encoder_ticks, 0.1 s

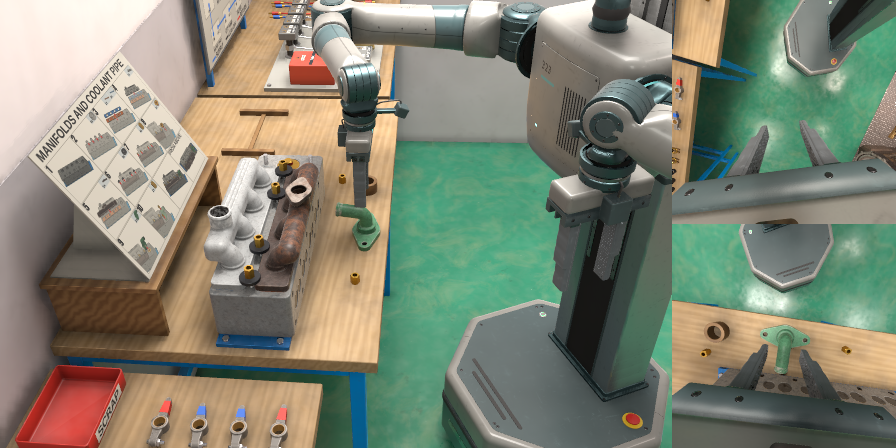R joints 89 40 -89 125 -91 91 -70, 484 -160 110, 0 -1 -100, 43 90 0, 58. L joints 140 79 -109 134 -63 105 -34, 354 404 289, 0 0 -100, -100 2 0, 58. Torso joints 616. Base. Camera 912 1019 970, -24 -76 -60, -94 33 -4
3062,2507,1036,3473,1017,3084,1254,58,3640,2951,802,3571,1332,3240,1657,58,616,0,0,2048

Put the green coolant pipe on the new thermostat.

3054,2506,1031,3474,1005,3078,1259,58,3640,2951,802,3571,1332,3240,1657,58,615,0,0,2048
